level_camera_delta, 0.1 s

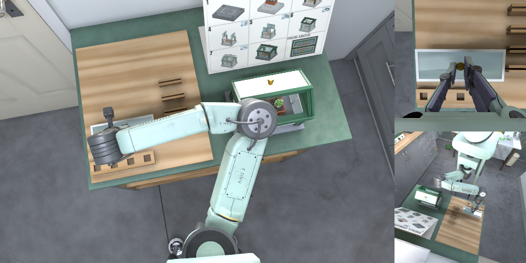R -230 941 211, -8 93 36, 98 1 20, 15. Base. Camera 1035, 1 98 22, 100 -1 0

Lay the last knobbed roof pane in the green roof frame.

R536461502504500501493 B500500500
